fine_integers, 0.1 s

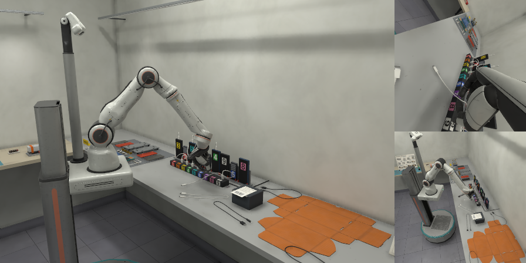R 624 45 873, 43 5 -90, -20 98 -4, 4, tips 25 48 155, 25 85 157, 9 62 105, -14 57 93, -31 55 85. Base. Camera -27 -1579 1538, 34 91 -24, 94 -35 -1
62367,4495,87337,-2852,26758,31,392,2451,4815,15472,2531,8516,15670,893,6159,10513,-1405,5730,9336,-3063,5510,8473,0,0,0

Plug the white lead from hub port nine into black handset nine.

60204,5345,86938,-3339,28443,-1533,359,2467,4831,15451,2540,8456,15625,879,6183,10550,-1410,5734,9336,-3036,5512,8474,2,-1,0
